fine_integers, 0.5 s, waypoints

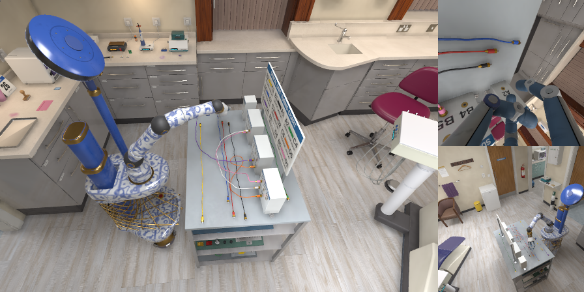R 617 309 1042, 24 66 -71, 23 67 70, 26, tips 0 28 102, 15 9 146, -15 9 146. Base. Camera 489 -797 1968, 6 65 -75, 100 -7 2
61688,30940,104208,4683,27444,11208,2619,0,2815,10216,1520,896,14608,-1503,895,14600,0,0,0

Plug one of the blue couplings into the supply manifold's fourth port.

58701,41250,95344,-256,29002,12040,2636,0,2804,10223,1512,895,14612,-1530,870,14587,-7,3,-2
